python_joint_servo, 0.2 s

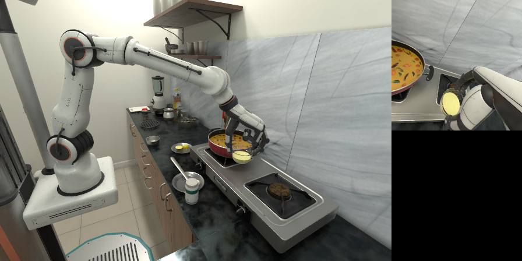R joints 29 15 93 -6 42 -19, 652 -295 275, -1 0 -100, 91 -41 -1, 75, tips 21 17 176, 34 114 178, 9 113 178, -14 60 79, -31 59 72. Torso joints 522. Camera 199 -756 611, 43 82 -39, 89 -46 2
arm.servo_j([0.513, 0.256, 1.621, -0.100, 0.734, -0.335])
arm.gripper.move(0.075)
arm.move_thumb(0.021, 0.017, 0.176)
arm.move_index(0.034, 0.114, 0.178)
arm.move_middle(0.009, 0.113, 0.178)
arm.move_ring(-0.014, 0.060, 0.079)
arm.move_little(-0.031, 0.059, 0.072)
torso.move(0.522)

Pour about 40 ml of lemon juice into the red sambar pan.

arm.servo_j([0.476, 0.289, 1.564, 0.008, 0.774, -0.511])
arm.gripper.move(0.061)
arm.move_thumb(0.022, 0.033, 0.175)
arm.move_index(0.033, 0.105, 0.177)
arm.move_middle(0.009, 0.105, 0.176)
